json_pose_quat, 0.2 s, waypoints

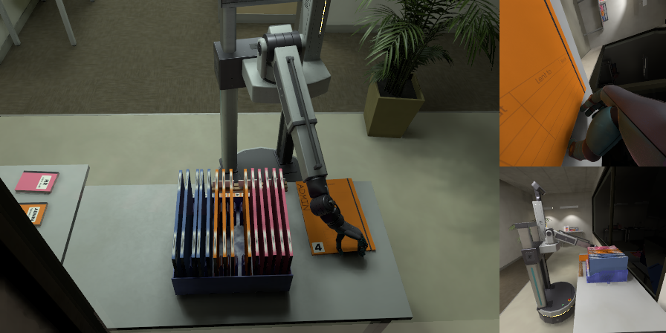R 767 106 20, 54 -5 -84, 19 98 7, 54, tips 14 13 122, 21 82 123, 4 82 123, -13 82 119, -28 84 106. Base. Camera 1380 -479 1359, -63 17 -76, 23 97 3
{"arm": {"position": [0.767, 0.106, 0.020], "rotation": [0.281, 0.099, 0.954, 0.005], "gripper": 0.054, "thumb": [0.014, 0.013, 0.122], "index": [0.021, 0.082, 0.123], "middle": [0.004, 0.082, 0.123], "ring": [-0.013, 0.082, 0.119], "little": [-0.028, 0.084, 0.106]}, "base": [0.000, 0.000, 0.000]}

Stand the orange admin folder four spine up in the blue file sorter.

{"arm": {"position": [0.735, 0.106, 0.020], "rotation": [0.279, 0.099, 0.955, 0.005], "thumb": [0.016, 0.012, 0.122], "ring": [-0.013, 0.083, 0.119]}}
